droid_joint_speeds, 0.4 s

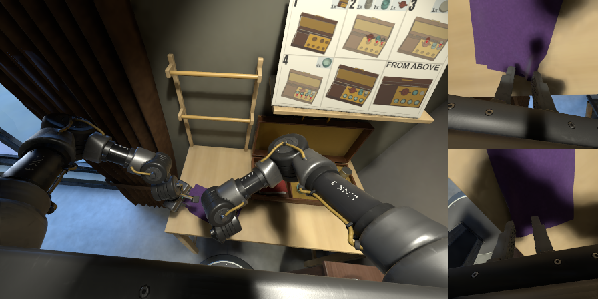R joints 67 -13 -121 105 -77 -42 146, 308 22 50, 25 5 -97, 89 -42 21, 26. L joints 73 31 -122 115 -49 -39 49, 392 198 52, 19 -9 -98, -89 42 -21, 26. Torso joints 895. Base. Head 5 52. Camera 126 6 764, 62 5 -78, 8 -100 0

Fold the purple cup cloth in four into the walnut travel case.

[0.03, 0.05, 0.02, 0.00, 0.07, 0.03, -0.18, 0.54, 0.00, -0.03, 0.01, 0.01, -0.06, 0.00, 0.15, 0.54, 0.000, 0.000, 0.000, 0.000, 0.00, 0.00]
